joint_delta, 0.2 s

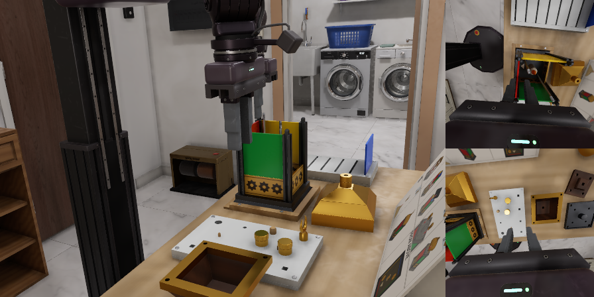R joints 88 48 -112 91 -67 -2 -47, 492 -265 207, 0 0 -100, 0 -100 0, 28. L joints 88 13 -118 100 -62 -7 86, 383 22 182, 0 0 -100, 100 -1 0, 18. Torso joints 948. Base. Camera 758 -798 376, -47 83 -29, 88 47 -6

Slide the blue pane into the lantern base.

R499499500498501500500500 L530538511506486531468500
